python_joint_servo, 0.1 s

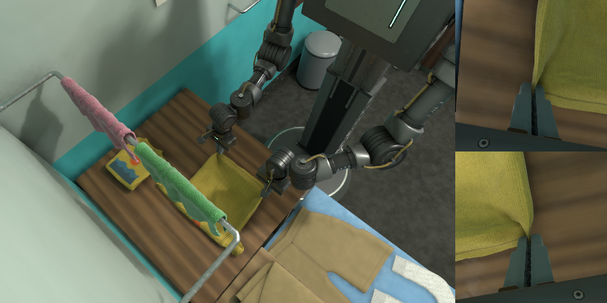R joints 8 -3 -10 81 22 -82 -12, 483 -202 816, 13 0 -99, 1 -100 0, 3. L joints 26 1 -41 64 -49 -71 88, 485 43 817, 13 -2 -99, 1 -100 2, 3. Torso joints 941. Base. Camera 854 218 1882, -32 -33 -89, -68 73 -2
right.servo_j([0.138, -0.061, -0.183, 1.418, 0.392, -1.423, -0.210])
right.gripper.move(0.003)
left.servo_j([0.462, 0.017, -0.709, 1.121, -0.863, -1.245, 1.529])
left.gripper.move(0.003)
torso.move(0.941)
base.move(0.000, 0.000, 0.000)

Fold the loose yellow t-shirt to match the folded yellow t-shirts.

right.servo_j([0.076, -0.033, -0.219, 1.551, 0.416, -1.440, -0.204])
right.gripper.move(0.000)
left.servo_j([0.405, 0.042, -0.702, 1.278, -0.889, -1.313, 1.573])
left.gripper.move(0.000)
